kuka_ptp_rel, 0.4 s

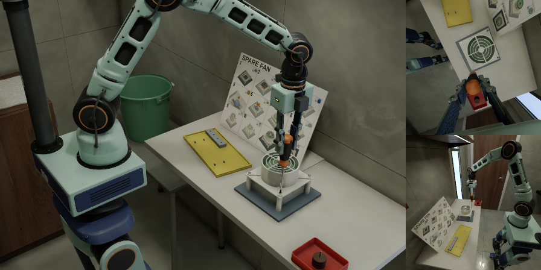R joints 38 26 4 96 -2 58 64, 441 -292 255, 1 0 -100, 99 -14 1, 33. Torso joints 446. Base. Camera -381 -992 955, 51 67 -54, 80 -61 0

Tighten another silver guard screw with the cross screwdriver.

PTP_REL {A1 -8.38, A2 0.01, A3 -10.73, A4 0.22, A5 5.06, A6 0.18, A7 47.39}
GRIP(0.4)
